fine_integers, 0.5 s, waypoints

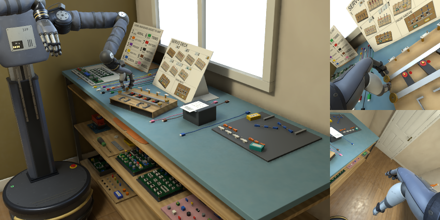R 435 73 1168, 0 0 -100, 100 0 0, 96, tips 15 -12 123, 21 106 124, 4 106 125, -13 107 122, -28 104 102. L 297 466 864, 1 0 -100, 27 -96 0, 25, tips 15 -26 124, 24 -67 125, 6 -66 125, -10 -42 59, -22 -40 53. Base. Camera 2052 -331 1544, -79 47 -40, 52 85 -5
43528,7270,116785,22221,22207,-5,9600,1493,-1206,12305,2112,10565,12424,394,10633,12532,-1255,10669,12163,-2816,10436,10223,29726,46620,86419,31109,4243,115,2533,1541,-2622,12405,2365,-6673,12511,621,-6638,12517,-977,-4190,5857,-2171,-4007,5329,0,0,0

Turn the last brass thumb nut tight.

43487,7267,116801,22221,22212,-3,9600,1492,-1200,12307,2113,10562,12425,393,10631,12533,-1256,10666,12164,-2816,10434,10224,29678,46685,86428,25056,18922,-27,2611,1528,-2641,12461,2362,-6723,12506,620,-6709,12514,-972,-4035,6463,-2143,-3945,5717,-2,1,3
